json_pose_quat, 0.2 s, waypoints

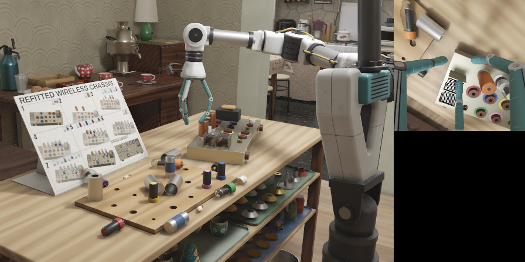R 638 -51 139, -2 5 -100, 33 -94 -6, 52, tips 0 -32 199, 28 16 199, -28 16 199. Base. Camera -419 1091 548, 64 -71 -28, -74 -68 3
{"arm": {"position": [0.638, -0.051, 0.139], "rotation": [0.029, -0.985, -0.168, 0.008], "gripper": 0.052, "thumb": [0.000, -0.032, 0.199], "index": [0.028, 0.016, 0.199], "middle": [-0.028, 0.016, 0.199]}, "base": [0.000, 0.000, 0.000]}

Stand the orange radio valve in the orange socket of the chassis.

{"arm": {"position": [0.614, 0.025, 0.118], "rotation": [0.057, -0.957, -0.283, 0.003], "gripper": 0.058, "thumb": [0.000, -0.036, 0.199], "index": [0.032, 0.018, 0.199], "middle": [-0.031, 0.018, 0.199]}}
